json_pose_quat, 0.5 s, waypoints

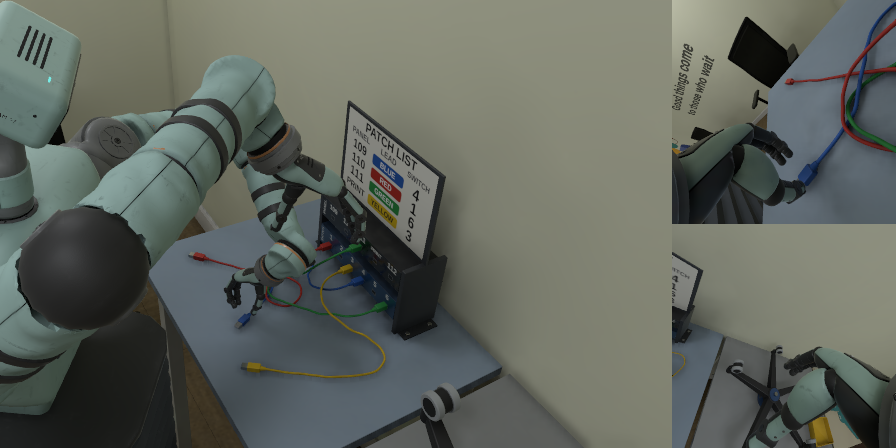R 405 -1 1309, 0 0 -100, 100 0 0, 81, tips 13 -10 103, 18 89 104, 3 90 105. L 261 337 825, -9 -17 -98, 88 -47 0, 30, tips 13 -18 104, 20 -61 105, 5 -61 105. Base. Camera 420 -664 1824, 1 80 -61, 100 4 8
{"right": {"position": [0.405, -0.001, 1.309], "rotation": [0.002, -0.707, -0.707, 0.001], "gripper": 0.081, "thumb": [0.013, -0.010, 0.103], "index": [0.018, 0.089, 0.104], "middle": [0.003, 0.090, 0.105]}, "left": {"position": [0.261, 0.337, 0.825], "rotation": [0.051, 0.852, 0.514, -0.084], "gripper": 0.030, "thumb": [0.013, -0.018, 0.104], "index": [0.020, -0.061, 0.105], "middle": [0.005, -0.061, 0.105]}, "base": [0.000, 0.000, 0.000]}

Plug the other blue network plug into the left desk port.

{"right": {"position": [0.405, 0.000, 1.309]}, "left": {"position": [0.260, 0.336, 0.793], "gripper": 0.031, "thumb": [0.012, -0.018, 0.104], "index": [0.020, -0.062, 0.105], "middle": [0.006, -0.061, 0.105]}}
